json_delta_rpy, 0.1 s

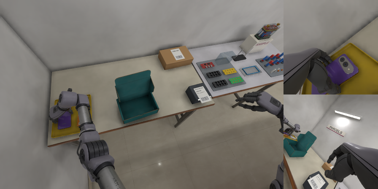R 556 -174 1074, 32 52 -79, 41 67 61, 10, tips 15 29 125, 22 64 126, 5 44 74, -11 40 66, -27 38 59. L 399 783 838, 0 0 -100, 41 -91 -1, 70, tips 15 -3 125, 24 -88 126, 5 -88 125, -14 -88 122, -36 -83 109. Base. Camera 195 296 1634, 48 3 -88, 17 -98 5

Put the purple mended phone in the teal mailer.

{"left": {"position": {"x": 0.3, "y": 0.2, "z": 7.5}, "grip": 0.58, "little": {"little_x": -0.1, "little_y": 1.4, "little_z": 0.0}}}
